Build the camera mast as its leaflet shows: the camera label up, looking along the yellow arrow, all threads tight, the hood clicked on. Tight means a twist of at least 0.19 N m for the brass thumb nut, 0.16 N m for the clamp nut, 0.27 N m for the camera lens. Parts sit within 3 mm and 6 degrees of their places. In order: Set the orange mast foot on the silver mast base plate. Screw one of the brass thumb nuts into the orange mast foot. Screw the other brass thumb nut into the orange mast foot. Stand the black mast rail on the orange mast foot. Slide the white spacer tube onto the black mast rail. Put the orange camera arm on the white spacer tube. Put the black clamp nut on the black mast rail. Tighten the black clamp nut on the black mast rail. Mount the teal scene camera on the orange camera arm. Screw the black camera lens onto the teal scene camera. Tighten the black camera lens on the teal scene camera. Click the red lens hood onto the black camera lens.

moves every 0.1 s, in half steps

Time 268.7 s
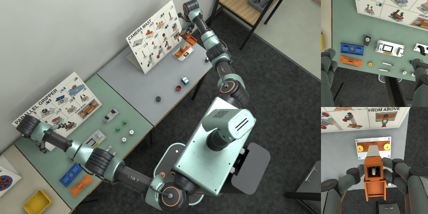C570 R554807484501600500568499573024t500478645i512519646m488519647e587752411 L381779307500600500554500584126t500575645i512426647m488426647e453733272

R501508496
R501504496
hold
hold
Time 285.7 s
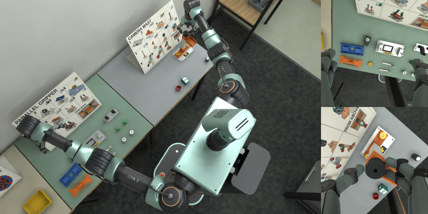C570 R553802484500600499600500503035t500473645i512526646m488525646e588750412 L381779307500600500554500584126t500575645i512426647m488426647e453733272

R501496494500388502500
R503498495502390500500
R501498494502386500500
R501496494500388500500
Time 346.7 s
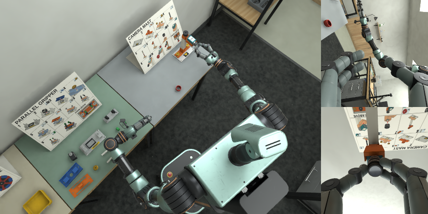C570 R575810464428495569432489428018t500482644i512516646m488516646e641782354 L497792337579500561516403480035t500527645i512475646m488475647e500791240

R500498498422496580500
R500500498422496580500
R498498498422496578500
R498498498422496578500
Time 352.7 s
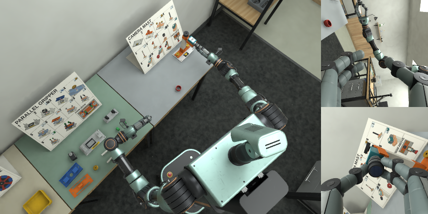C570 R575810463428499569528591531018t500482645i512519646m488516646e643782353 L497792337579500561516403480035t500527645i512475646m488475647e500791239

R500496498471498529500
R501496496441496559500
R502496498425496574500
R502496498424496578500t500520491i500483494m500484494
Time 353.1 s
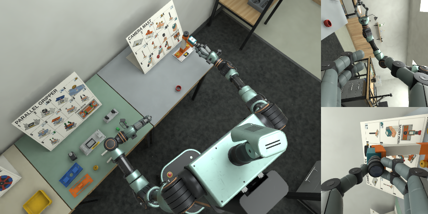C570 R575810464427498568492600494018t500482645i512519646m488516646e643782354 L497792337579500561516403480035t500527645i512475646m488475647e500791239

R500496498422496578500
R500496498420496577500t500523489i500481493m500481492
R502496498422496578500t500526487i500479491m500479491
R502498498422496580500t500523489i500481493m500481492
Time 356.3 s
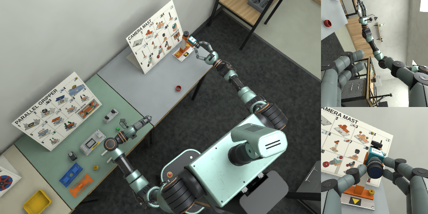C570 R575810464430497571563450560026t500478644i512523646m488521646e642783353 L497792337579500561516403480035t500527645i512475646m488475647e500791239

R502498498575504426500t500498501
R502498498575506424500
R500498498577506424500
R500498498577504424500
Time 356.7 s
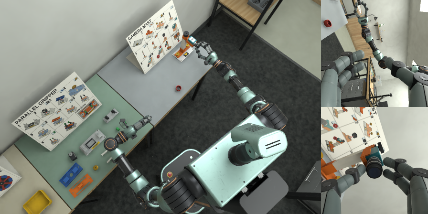C570 R575810464430495571519403512029t500476645i512523646m488522646e641783353 L497792337579500561516403480035t500527645i512475646m488475647e500791239

R502496500578504422500m500501500
R502496498578504422500
R500496498580504421500
R500496498578504422500
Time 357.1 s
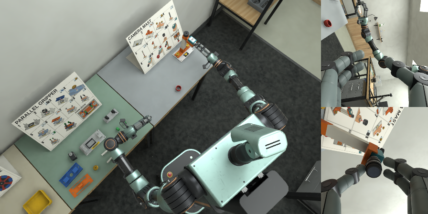C570 R575810464429494570463418455030t500476645i512523646m488523646e641783354 L497792337579500561516403480035t500527645i512475646m488475647e500791240

R500496498578504420500
R501496496580504421500
R501496496580504423500
R500496498578506422500
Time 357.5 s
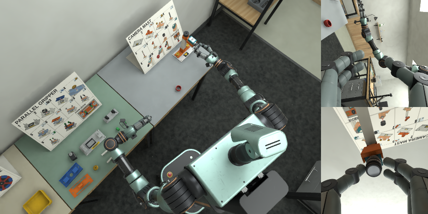C570 R575810464427494568432490427030t500476645i512523646m488523646e641782354 L497792337579500561516403480035t500527645i512475646m488475647e500791239

R500496498575506424500
R501496496580504423500
R501496496578504422500
R498496498578504422500
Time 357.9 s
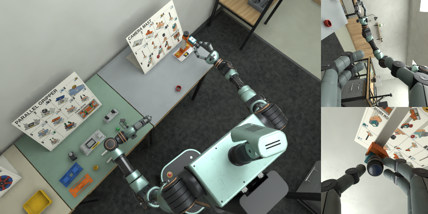C570 R575809464427496568447566447030t500476645i512523646m488523646e642782354 L497792337579500561515403480035t500527645i512475646m488475647e500791239

R499498496578504422500
R501498496577504424500
R501498496577504424500
R498498498578504422500
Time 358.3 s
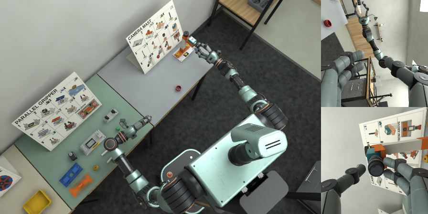C570 R575810463427498568498600501030t500476645i512523646m488523646e643782354 L497792337579500561516403480035t500527645i512475646m488475647e500791239

R498498498565504434500t500504500i500496500m500496500
R500498498538502463500
Rt500504500m500496500
Rt500504500i500502500m500496500
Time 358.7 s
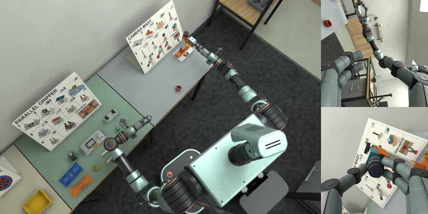C570 R575810464428499569528591532023t500480645i512520646m488520646e643782353 L497792337579500561516403480035t500527645i512475646m488475647e500791239

Rt500504500m500496500
Rt500502499i500498499m500499499
Rt500513495i500488497m500490497
R500496498487500512500t500523489i500480493m500481492
R500496498458498542500t500526487i500479492m500478491
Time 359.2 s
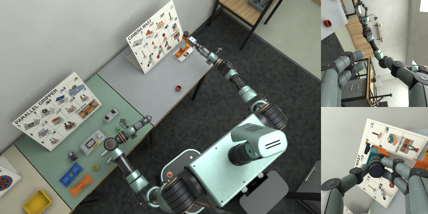C570 R575810464427499569520595523018t500483645i512519646m488518646e643782353 L497792337579500561516403480035t500527645i512475646m488475647e500791239

R501496496433496568500t500519491i500485495m500484494
R501496496425496576500t500517492m500485494
R500496498422496578500t500518491m500484494
R500498498422496578500t500521490i500482494m500482493
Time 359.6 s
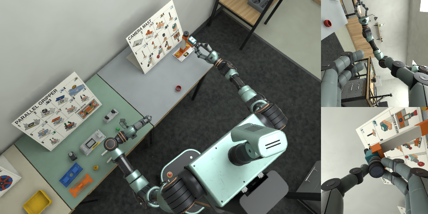C570 R575810464427497568466588467018t500483644i512519646m488518646e643782354 L497792337579500561516403480035t500527645i512475646m488475647e500791239

R502498498422496578500t500524488i500480493m500480492
R502498498422496578500t500521490i500482494m500482493
R500498498422496578500t500524488i500480493m500480492
R500496498422496578500t500525487i500479492m500479491
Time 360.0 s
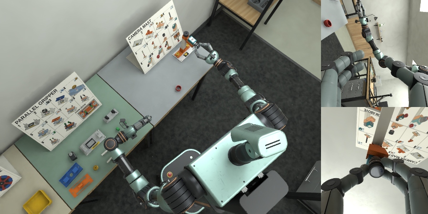C570 R575810464427495568433524430018t500483644i512519646m488518646e642782354 L497792337579500561516403480035t500527645i512475646m488475647e500791239

R500496498422496580500t500522489i500481493m500481492
R501498496422496580500t500525487i500479492m500479491
R501498496425496576500
R500498498425496576500
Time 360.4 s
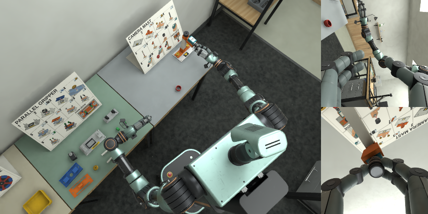C570 R575810464428494570445444438018t500483644i512519646m488518646e641783354 L497792337579500561515403480035t500527645i512475646m488475647e500791239

R500498498422496578500t500521490i500483493m500482493
R501498496422496580500t500518491i500485494m500484494
R501498496422496580500t500521490i500483493m500482493
R501498496422494578500t500524488i500481492m500480492
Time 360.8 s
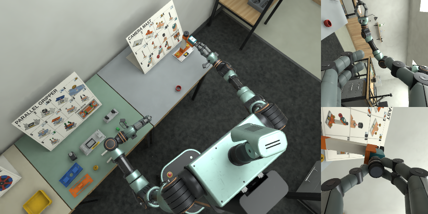C570 R575810464430494571495401488018t500483644i512518646m488517646e641783353 L497792337579500561515403480035t500527645i512475646m488475647e500791239

R501498496423494576500t500525487i500480492m500479491
R501498496423496576500
R501498496425498576500
R499496496424496578500t500523489i500482493m500482493
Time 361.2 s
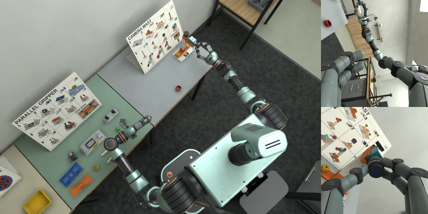C570 R575810464430496572548424543018t500483644i512518646m488517646e642783353 L497792337579500561516403480035t500527645i512475646m488475647e500791239

R499496496425496574500t500525487i500480492m500480491
R500496498425496574500
R501496496425496576500
R501496496425496574500
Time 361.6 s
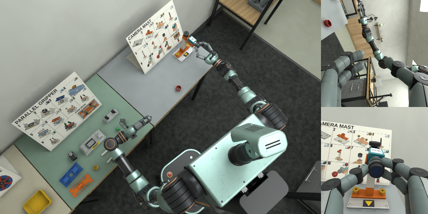C570 R574810464430498571571493570018t500483644i512518646m488517646e642783352 L497792337579500561516403480035t500527645i512475646m488475647e500791239

R501496496430496569500t500519491i500485494m500484494
R500498498456498544500t500507497i500495498m500494498
R500498498485498515500t500499500i500501500m500501500
Rt500498500i500502500m500502500
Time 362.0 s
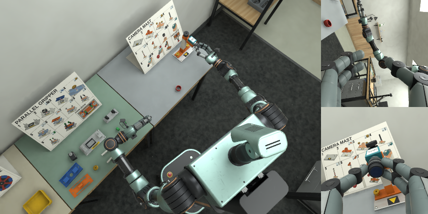C570 R574810464429499570566531568021t500481645i512520646m488519646e643783353 L497792337579500561516403480035t500527645i512475646m488475647e500791239

R500496498505500497500t500497500i500503500m500503500
R500498498531502470500
R500498498559504441500m500502500
R503498496572504429500t500499500i500500501
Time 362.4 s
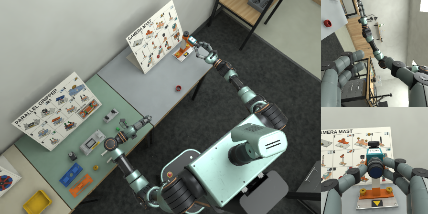C570 R574810464430498571571490570026t500479645i512522646m488521646e643783353 L497792337579500561516403480035t500527645i512475646m488475647e500791240

R502498498575504426500t500498500m500501500
R500498498575504426500i500501500m500501500
R500498498575504424500
R502498498578504422500t500499501i500501500
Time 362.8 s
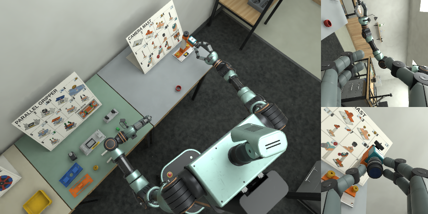C570 R575810464430497571546421541028t500477645i512523646m488522646e642783352 L497792337579500561515403480035t500527645i512475646m488475647e500791240

R502498498577504424500m500501500
R500498498580504423500
R500496498578504422500t500499500
R502496500575504424500
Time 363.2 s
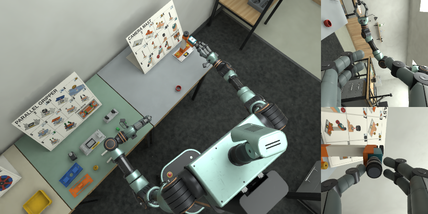C570 R575810464429494571491402483030t500476646i512523647m488523646e641783353 L497792337579500561515403480035t500527645i512475646m488475647e500791240

R502496498578504422500
R500496498578504422500
R500496498580504421500
R500496498578504422500
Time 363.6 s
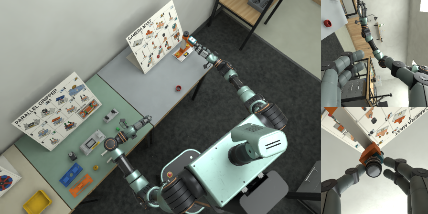C570 R575810464428494569443448436030t500476645i512523647m488523646e641783354 L497792337579500561516403480035t500527645i512475646m488475647e500791239

R501496496580504423500t500502500i500498500m500499500
R501496496556504446500t500505500i500495500m500496500
R500498498523502476500
R500498498t500505500i500495500m500496500
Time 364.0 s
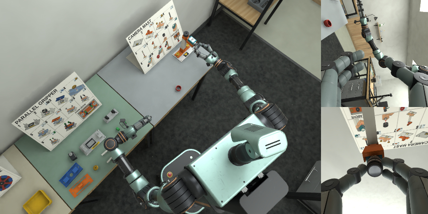C570 R575810464427494569432492427024t500479646i512520647m488520646e641782354 L497792337579500561516403480035t500527645i512475646m488475647e500791239

Rt500499500i500495500m500496500
Rt500499500i500499500m500496501
Ri500500499m500496500
R500498498500500502500m500495500
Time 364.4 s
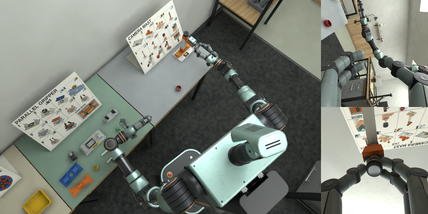C570 R575810464427494569432491427023t500478646i512519647m488516647e641782354 L497792337579500561516403480035t500527645i512475646m488475647e500791239

R500498498477498524500m500494500
R500498498446498554500t500503499i500498500m500499500
R500498498427496573500t500512496i500492498m500494497
R501500496422496578500t500518493i500487496m500490495
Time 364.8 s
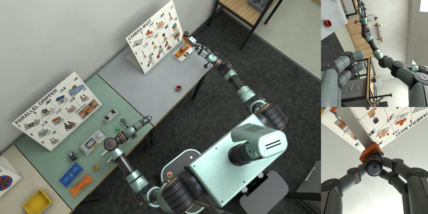C570 R575810464428494570449437442019t500480645i512518646m488513646e641783354 L497792337579500561516403480035t500527645i512475646m488475647e500791239

R500500498425496576500t500522490i500483494m500485493
R499498496423496576500t500520491i500484494m500487494
R499498496422496578500i500483494
R501498496422496578500t500521491i500481493m500485494
